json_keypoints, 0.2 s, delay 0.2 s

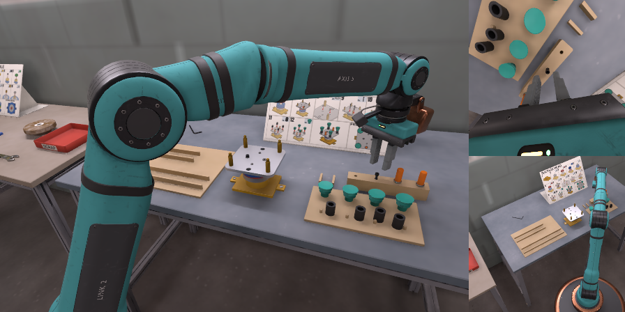R 756 -376 908, 0 1 -100, 45 89 1, 26. Camera 60 -453 1315, 68 53 -51, 58 -81 -8
{"arm": {"points": [756.4, -376.8, 1028.2, 745.9, -396.4, 908.1, 766.4, -355.5, 908.3]}}

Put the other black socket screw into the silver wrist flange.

{"arm": {"points": [755.8, -376.4, 1023.9, 745.4, -396.1, 903.8, 766.0, -355.3, 904.0]}}
